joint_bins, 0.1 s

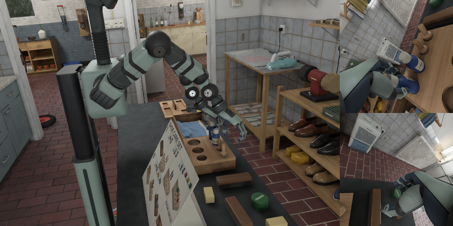R joints 136 19 18 102 44 2 19, 558 -308 199, -1 0 -100, 77 -64 -1, 54, tips 13 6 104, 18 73 106, 3 73 106, -11 73 102. L joints 109 -2 54 90 39 16 -23, 529 -72 122, 1 1 -100, -90 43 0, 29, tips 12 -16 105, 18 -57 105, 3 -58 105, -11 -52 102. Torso joints 769. Base. Camera 251 -1259 728, 6 92 -39, 99 -10 -8

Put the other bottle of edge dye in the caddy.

128 128 128 128 128 128 128 172 128 128 128 128 128 128 128 128 128 128 128 128 127 128 127 127 127 128 128 45 128 128 128 128 128 128 128 128 128 128 128 128 128 128 128 128
